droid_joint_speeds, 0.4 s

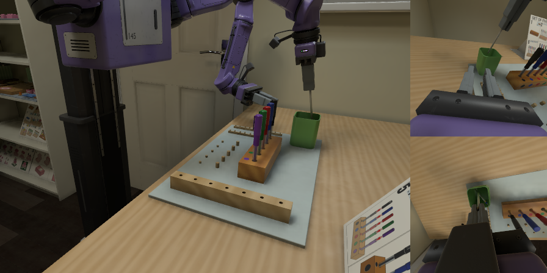R joints 113 -17 42 48 -19 -67 67, 611 107 197, 21 14 -97, -2 -99 -15, 5. L joints 113 23 4 125 -64 99 131, 498 208 109, 93 -31 -20, -32 -95 0, 24. Torso joints 765. Base. Camera 630 -701 333, -36 86 -37, 92 39 2

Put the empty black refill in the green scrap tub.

[-0.23, -0.03, -0.06, -0.04, -0.19, 0.20, -0.02, 1.00, 0.01, 0.00, 0.00, 0.01, 0.00, 0.00, 0.00, 0.75, -0.001, 0.000, 0.000, 0.000]
